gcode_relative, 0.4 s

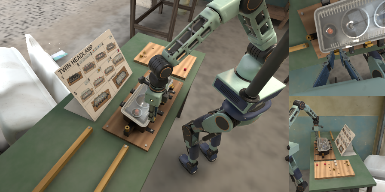R 79 550 94, 0 0 -100, 55 -83 0, 20. Base. Camera -310 866 765, 56 -37 -74, -49 -87 6

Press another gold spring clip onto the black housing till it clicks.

G91 G1 X0.2 Y0.8 Z1.8 A0.2 B0.1 C0.0 S35.1
